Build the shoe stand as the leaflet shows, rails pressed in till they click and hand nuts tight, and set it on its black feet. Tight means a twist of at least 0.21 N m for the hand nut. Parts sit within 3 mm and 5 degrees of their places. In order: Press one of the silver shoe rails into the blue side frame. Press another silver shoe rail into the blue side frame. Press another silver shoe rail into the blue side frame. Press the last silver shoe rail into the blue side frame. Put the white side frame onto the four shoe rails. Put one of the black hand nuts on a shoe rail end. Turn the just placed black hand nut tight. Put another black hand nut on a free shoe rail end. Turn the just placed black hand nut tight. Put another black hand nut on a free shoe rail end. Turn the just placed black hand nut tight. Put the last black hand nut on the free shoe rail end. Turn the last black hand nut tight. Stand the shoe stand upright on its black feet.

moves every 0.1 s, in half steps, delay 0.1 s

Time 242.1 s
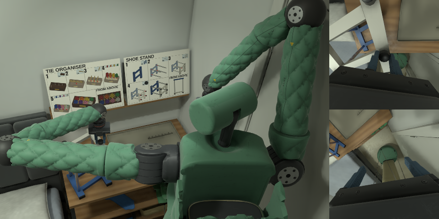C539 R568751535500600500600500504110e620592483 L436820558500600500600500494029e373730455

L504496498501608498500
L502496497501610498500
L502496497501606498500
L502496497500606500500
L502496497500610500500
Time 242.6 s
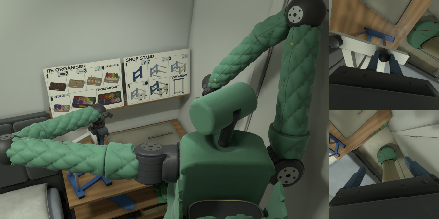C539 R568751535500600500600500504110e620592483 L436820558501600500547500412029e373730455

L502496497500608500500
L502496497500608500500
L501496498501608498500
L501496498501608498500
L502496497500608500500e502498514
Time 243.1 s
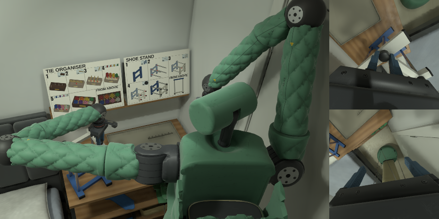C539 R568751535500600500600500504110e620592483 L436820558501600499448500414029e373730455

L504496498502608501500
L503496500501608498500
L502496497501608498500
L502496497501600498511
L502496497501564498500
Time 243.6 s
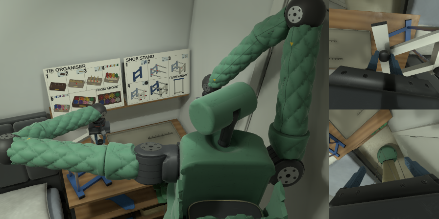C539 R568751535500600500600500504110e620592484 L436820558500600499400500500029e373730455

hold
hold
L503496500500492500500
L503496500500454500500
L504496498500414500500
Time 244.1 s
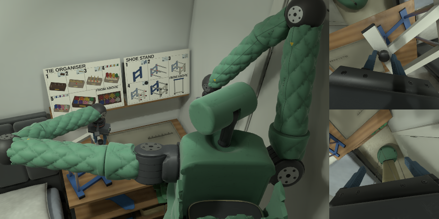C539 R568751535500600500600500504110e620592484 L436820558501600499401501511040e373730455

L502496497500394500500
L502498497499392502500
L502498497499394502500
L503496500500392500500e502498511
L501496498500392500500
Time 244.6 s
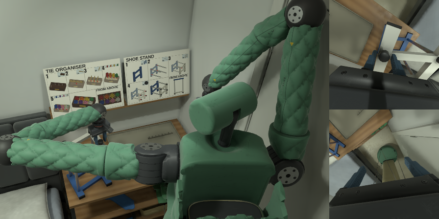C539 R568751535500600500600500504110e620592484 L437820558501600499436500423040e373730455

L501494498499392502500
L504498495499392502500
L504498498500392500500
L501496498500390500500
L502496497500392500500
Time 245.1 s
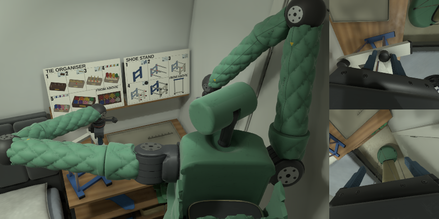C539 R568751535500600500600500504110e620592484 L437820558501600500533500406040e373730455

L502496497500390500500
L503496500499392502500
L501498498497392500500
L504498498500394500500
L502496497500392500500e499498504
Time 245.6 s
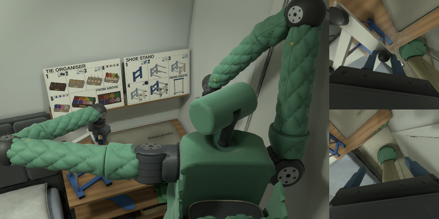C539 R568751535500600500600500504110e620592484 L436820558501600500598499480040e373731454

L502496497500394500500
L501494498500390500500
L502498497500392500500
L501496498500390500500
L502496497499392502500
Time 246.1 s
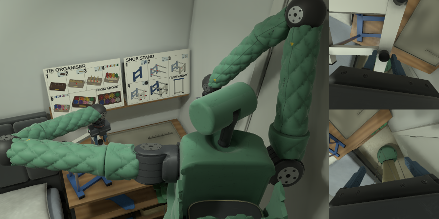C539 R568751535500600500600500504110e620592483 L436820558500600500568499573040e373730454

L504496498499392502500
L503496500500392500500e502500511
L501498498500392500500
L501496498500400500500
L502496497500436500500
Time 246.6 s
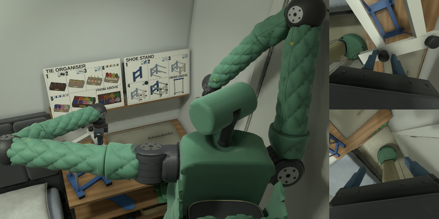C539 R568751535500600500600500504110e620592484 L436820558500600499474501597040e373730455

L502496497
hold
L504496498500500500460
hold
hold
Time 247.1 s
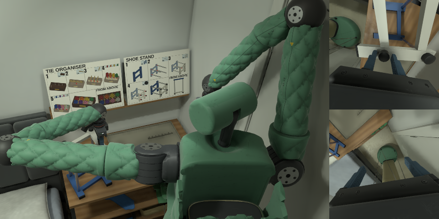C539 R568751535500600500600500504110e620592484 L436820558500600499456501590034e373730455

hold
hold
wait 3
L502498497502546501500
L502498497502592501500
L501498498500608500500
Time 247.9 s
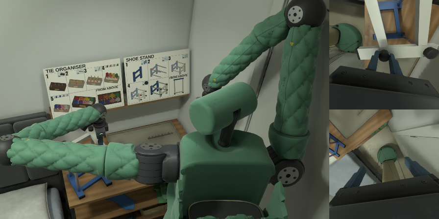C539 R568751535500600500600500504110e620592484 L437820558500600500488500599029e373730455

L501498498500608500500
L501498498503608500500
L501498498501608498500
L501498498501608498500e500494507
L503498500503608500500
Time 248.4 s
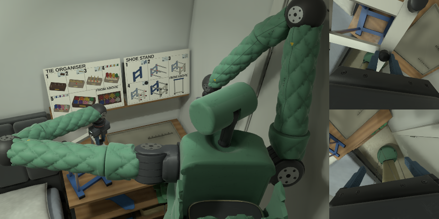C539 R568751535500600500600500504110e620592484 L436820558500600500579500561029e373730455

L503498500503608500500
L502498497501608498500
L502498497500610500500
L504498498501608498500
L504498498501608498500
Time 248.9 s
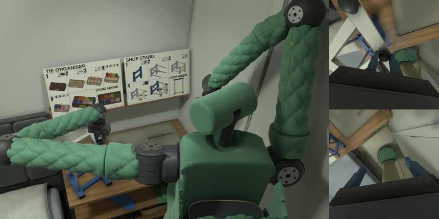C539 R568751535500600500600500504110e620592484 L436820558501600500593500464029e373730455

L502498497500608500500
L502498497500606500500
L504498498501608498500
L504498498501606498500
L502498497500608500500
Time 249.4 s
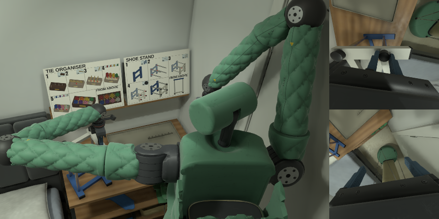C539 R568751535500600500600500504110e620592484 L436820558501600500519500402029e373730455

L502498497500610500500e500498510
L502498497500608500500
L504498498500608500500
L502498497501608498500
L502498497501610498500
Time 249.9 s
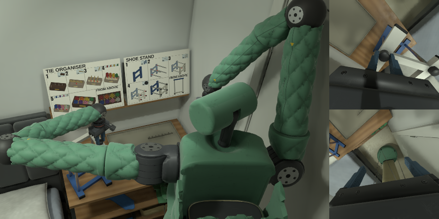C539 R568751535500600500600500504110e620592483 L436820558501600499425500433029e373730455

L502498497500610500500
L502498497501606498500
L504498498501598498511
L504498498501562498500
L504498498501524498500
